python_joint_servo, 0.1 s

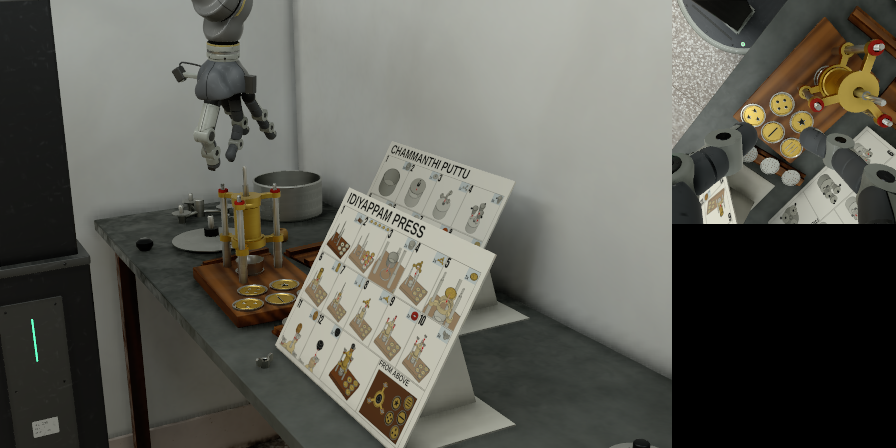R joints 95 19 -34 116 1 63 -105, -177 -371 1081, 10 2 -99, 62 -78 5, 36, tips 0 -35 176, 30 124 157, 0 24 178, -30 124 157. Torso joints 843. Base. Camera -1770 181 1437, 86 -42 -29, -45 -89 -3
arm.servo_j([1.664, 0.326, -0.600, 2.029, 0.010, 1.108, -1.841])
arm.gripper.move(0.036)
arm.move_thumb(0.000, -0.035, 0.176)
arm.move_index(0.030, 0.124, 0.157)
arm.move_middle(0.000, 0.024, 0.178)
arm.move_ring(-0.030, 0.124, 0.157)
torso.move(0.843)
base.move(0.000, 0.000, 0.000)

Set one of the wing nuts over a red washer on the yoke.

arm.servo_j([1.668, 0.329, -0.600, 2.026, 0.012, 1.110, -1.846])
arm.gripper.move(0.031)
arm.move_thumb(0.000, -0.034, 0.176)
arm.move_index(0.030, 0.123, 0.157)
arm.move_middle(0.000, 0.023, 0.178)
arm.move_ring(-0.030, 0.125, 0.157)
base.move(-0.026, 0.000, 0.000)
